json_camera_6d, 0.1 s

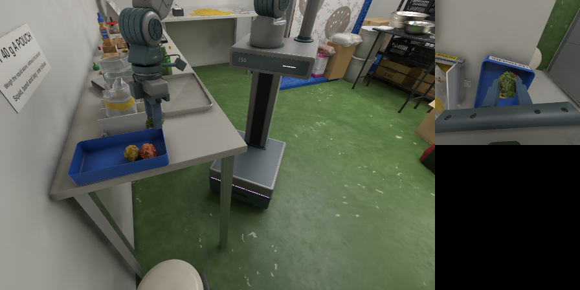R -173 -64 545, -5 83 55, 65 44 -62, 27. Base. Camera 1236, 0 -75 -66
{"arm": {"position": [-0.173, -0.064, 0.545], "rotation": [0.758, -0.327, 0.564, 0.650, 0.444, -0.616], "gripper": 0.027}, "base": [0.000, 0.000, 0.000]}

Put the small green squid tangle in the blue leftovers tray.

{"arm": {"position": [-0.216, -0.034, 0.530], "rotation": [0.850, -0.214, 0.481, 0.518, 0.501, -0.693], "gripper": 0.025}, "base": [0.000, 0.000, 0.000]}
